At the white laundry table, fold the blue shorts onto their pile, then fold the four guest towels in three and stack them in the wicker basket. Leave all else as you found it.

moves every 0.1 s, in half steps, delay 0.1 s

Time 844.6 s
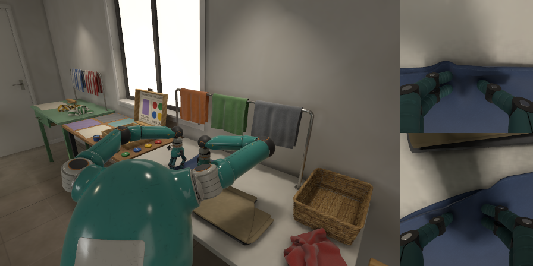C521 R506671501499600500434499425033t500476643i512527644m488527645e570601463 L467670535500600499566501575027t500520641i512475644m488475644e403602501

R501506502t500515495i500484497m500484496 L500506503t500490498i500513498m500512498
Rt500502503i500493501m500494501 Lt500500503i500505501m500504501
R500504500t500496505i500499503m500498502 L498506501t500505505i500501503m500499503
R501508502t500494505i500501503m500501503 Lt500505504i500499502m500498502
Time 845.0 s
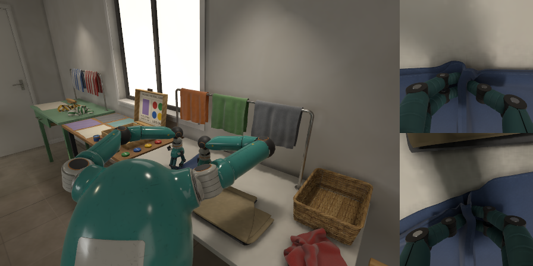C521 R506671501500600500434500425003t500491639i512512642m488512643e570601463 L467671535500600500566500575005t500509640i512487643m488488643e402602501

Ri500502502 L498510501t500505503i500499502m500497502
Rt500496503i500503502m500503502 Lt500504502i500498502m500497502
R501508502t500492502i500508502m500508502 Lt500508502i500493502m500492502
Rt500487503i500513503m500513503 Lt500512503i500488503m500488503
R501508502t500486503i500514503m500514503 Lt500513503i500487503m500487503
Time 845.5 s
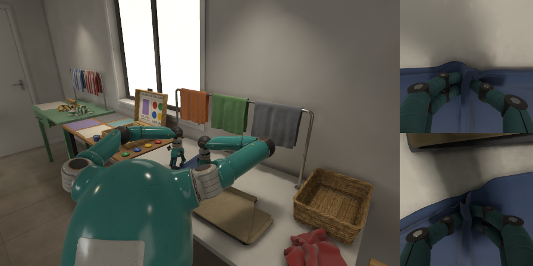C521 R506671501500600500434500425009t500486643i512512644m488512644e570601463 L467670535500600500566500575011t500515643i512486644m488487644e402602501

Rt500487503i500515503m500515503 Lt500512502i500486503m500486502
R502508499t500489502i500515503m500514503 Lt500510501i500487503m500487502
R502508499t500489502i500515503m500514503 Lt500509501i500487503m500487502
Ri500514502m500513502 L498510501i500487503m500488502
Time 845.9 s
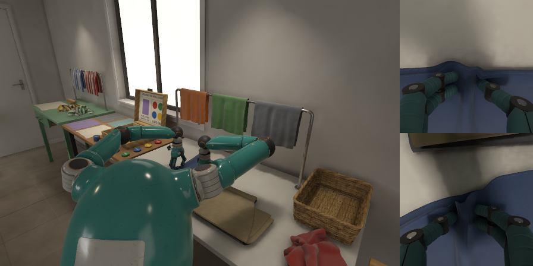C521 R506671501500600500434500425029t500475645i512521645m488521645e570601463 L468670535501600500566500575031t500526645i512479645m488478645e402602501

R499508498t500503500i500501501m500501501 Lt500497499i500498501m500499501
Rt500517495i500490498m500490498 Lt500482495i500510498m500512498
R499508498t500529489i500480494m500479494 Lt500470489i500521494m500522494
Rt500532485i500475491m500475491 Lt500469486i500523492m500525491
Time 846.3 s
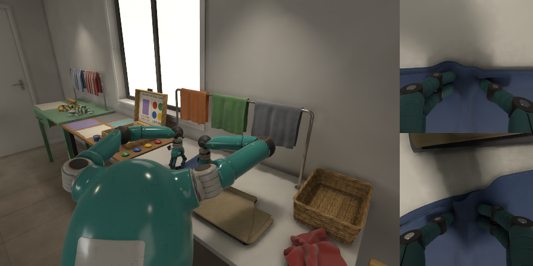C521 R506671501500600500434500425032t500474645i512524645m488524646e570601463 L468670535500600500566500575032t500526644i512477645m488476645e403602501

Rt500524488i500479492m500479492 Lt500476489i500520493m500521493
Rt500513495i500486497m500486496 Lt500487495i500515496m500513496
R503506500t500508498i500492499m500490498 L498506501t500492498i500510498m500508498
Rt500504500i500495500m500493499 L498510501t500496500i500507499m500505499
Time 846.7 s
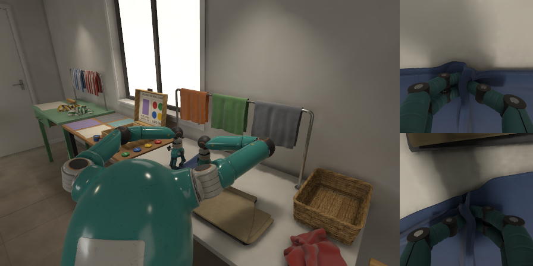C521 R506671501500600500434500425001t500493639i512511642m488512643e570601463 L467671535500600500566500575002t500508639i512489642m488490642e402602501

Rt500502501i500497500m500495500 Lt500499501i500504500m500503500
Rt500499502i500499501m500498500 Lt500502502i500502501m500501501
Rt500505499i500495499m500494498 Lt500496499i500506499m500505499
Rt500505499 L498510501t500492497i500508498m500507498
Rt500514494i500489496m500488496 Lt500484492i500515494m500513494
Rt500523487i500481491m500480491 Lt500478488i500519492m500518492
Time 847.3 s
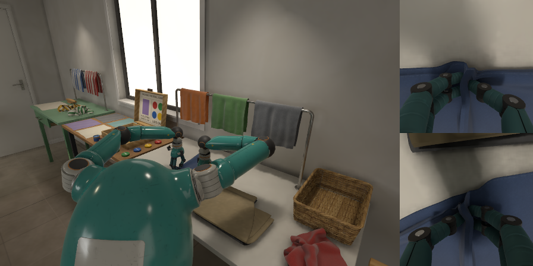C521 R506671501500600500434500425003t500490642i512510644m488511644e570601463 L467670535500600500566500575003t500510641i512490644m488491644e402602501

Ri500480491m500480491 Lt500478487i500519491
Rt500523486m500479490 Lt500478487m500518491
Ri500481491 Li500519491m500519491
Lt500478487
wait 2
R503498500 L500500503
R503486500 L500488503
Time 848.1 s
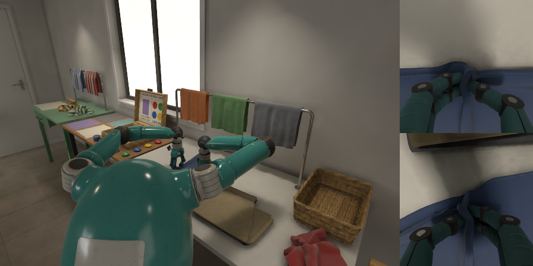C521 R506671501499600500434500425001t500492642i512509644m488510644e570601463 L467670535501600500566500575001t500509641i512491644m488491644e402602501

R501474502 L498478501i500520491
R500464500m500479490 L500466500
R500462500 L500462500t500477487
R500460500 L500460500498502501500
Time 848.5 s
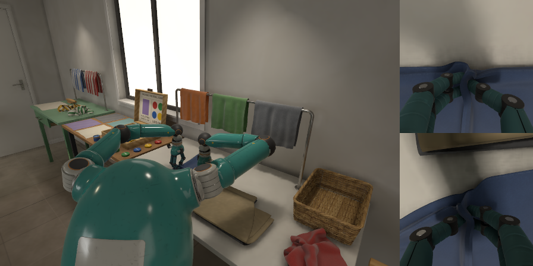C521 R506666501500600500434500425000t500492642i512508644m488510645e570599462 L467666535500600500566500575000t500509642i512492644m488492644e402600501

R501462502t500523486 L500462503
R503464500 L501466502i500519490m500519491
R502470499 L500470500t500477486
R500476500 L500476500501500502500i500520490
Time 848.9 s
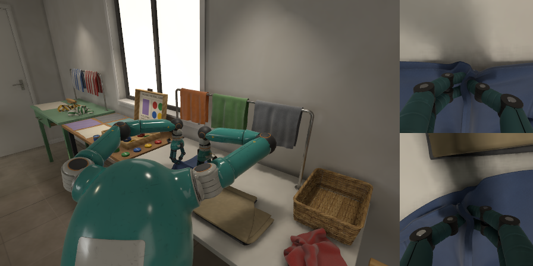C521 R506657501500600500434500425000t500492642i512508644m488510645e570596462 L467658535500600499567501575000t500508642i512492644m488492644e403596500

R500486500 L498486501
hold
R500500500 Lm500520490
hold
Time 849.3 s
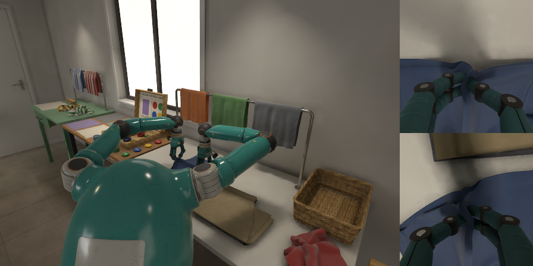C521 R506654501500600500434500425000t500492642i512508644m488510645e570595461 L467654535499600500567501575000t500508642i512493644m488492644e403594500

hold
hold
R500514500 L500512500
R500528500 L500526500
R499538498 L500536500
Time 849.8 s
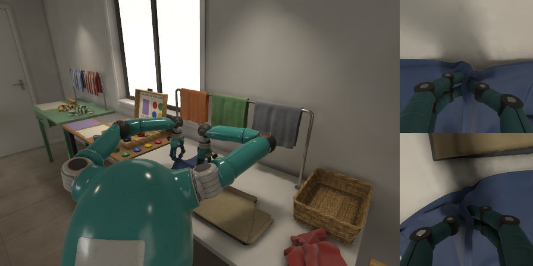C521 R506656501500600500434500425000t500492642i512508644m488510645e570595462 L467656535499600500567501575000t500508642i512493644m488492644e403594500

R497540500502500499500 L499538498502498499500
R498538501 L500534497
R498532501t500522487e500508503 L500528500
R500518500t500511494i500493496m500491495e498500501 L502518499
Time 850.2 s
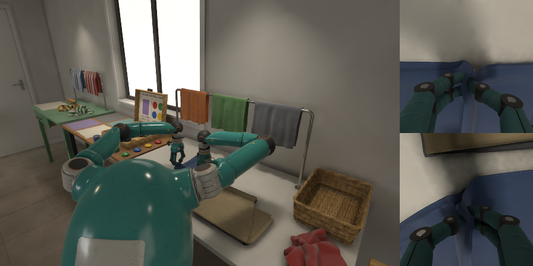C521 R506664501501600500434500425000t500492642i512508644m488510645e570599463 L467663535500600500566500575000t500508642i512493644m488492644e402598500

Rt500486502i500515502m500513501
Rt500468504i500530503m500529502
Rt500464504i500534502m500533502
Rt500474502i500524501m500524501
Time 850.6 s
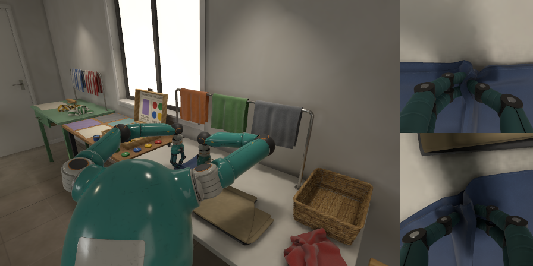C521 R506666501501600500434501425033t500475645i512525647m488525646e570599463 L467665535500600500566500575000t500508642i512493644m488492644e402599501

Rt500490500i500511500m500510500
Ri500503500
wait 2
R500506500t500503500i500498500m500498500
R498512501t500510499i500493499m500493499
